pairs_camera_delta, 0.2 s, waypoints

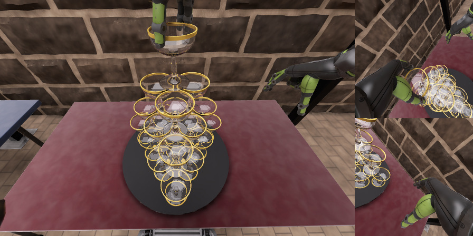R 322 -59 415, 0 67 74, -35 -69 63, 96, tips 15 -12 123, 24 106 124, 6 106 125, -10 41 66, -21 39 60. L -8 -160 250, 0 67 74, -42 67 -61, 81, tips 16 2 125, 23 -94 126, 6 -95 126, -10 -43 56, -22 -42 51. Base. Head 0 48. Camera 546, 0 -67 -74

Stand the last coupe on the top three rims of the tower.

R: position x=+0 y=+0 z=+0 thumb thumb_x=+0 thumb_y=+0 thumb_z=+0 index index_x=+0 index_y=-1 index_z=+0 ring ring_x=+0 ring_y=+0 ring_z=+0 little little_x=+0 little_y=+0 little_z=+0 | L: position x=+2 y=+4 z=+10 rotation rx=+0.4 ry=-0.4 rz=-0.4 grip=-14 thumb thumb_x=+0 thumb_y=-13 thumb_z=+2 index index_x=-1 index_y=+7 index_z=+1 middle middle_x=+0 middle_y=+6 middle_z=-1 ring ring_x=+0 ring_y=+0 ring_z=+0 little little_x=+0 little_y=+0 little_z=+0 | base forward=+0 left=+0 turn_left=+0.0 | head pan=+0.0 tilt=+0.1
